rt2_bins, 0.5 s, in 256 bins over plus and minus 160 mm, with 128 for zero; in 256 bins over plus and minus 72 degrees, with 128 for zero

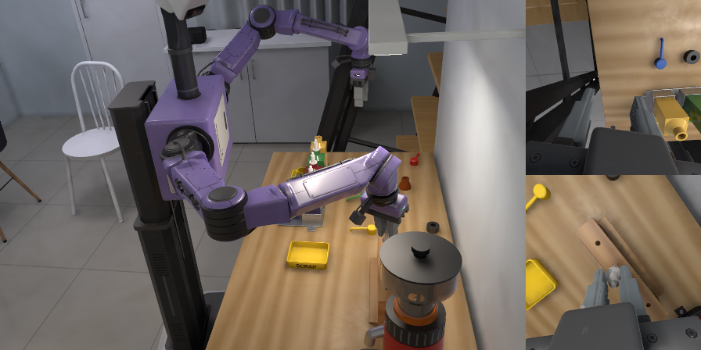R 552 -340 169, 15 21 -97, 80 -60 0, 18. L 570 319 233, 0 0 -100, -39 -92 0, 46. Base. Camera 370 -1279 905, -9 86 -51, 99 5 -10

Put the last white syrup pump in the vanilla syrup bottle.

0 128 129 126 128 128 128 206 128 128 128 128 128 128 130 128 128 128
